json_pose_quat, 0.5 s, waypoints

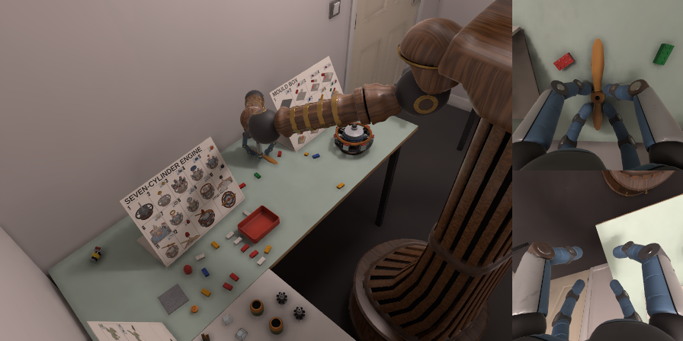R 529 -359 928, 0 -1 -100, 77 64 0, 83, tips 0 -51 178, 52 0 179, 0 51 178, -52 0 179. L 741 370 826, 0 1 -100, -88 48 1, 40, tips 0 30 179, 30 0 179, 0 -30 179, -29 0 179. Base. Camera -408 981 1965, 64 -32 -70, -52 -85 -9
{"right": {"position": [0.529, -0.359, 0.928], "rotation": [0.001, 0.427, 0.904, -0.003], "gripper": 0.083, "thumb": [0.000, -0.051, 0.178], "index": [0.052, 0.000, 0.179], "middle": [0.000, 0.051, 0.178], "ring": [-0.052, 0.000, 0.179]}, "left": {"position": [0.741, 0.370, 0.826], "rotation": [0.000, -0.512, 0.859, 0.003], "gripper": 0.040, "thumb": [0.000, 0.030, 0.179], "index": [0.030, 0.000, 0.179], "middle": [0.000, -0.030, 0.179], "ring": [-0.029, 0.000, 0.179]}, "base": [0.000, 0.000, 0.000]}

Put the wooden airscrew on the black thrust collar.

{"right": {"middle": [0.000, 0.050, 0.178]}, "left": {"position": [0.742, 0.370, 0.818], "rotation": [0.002, -0.512, 0.859, 0.003], "ring": [-0.030, 0.000, 0.179]}}
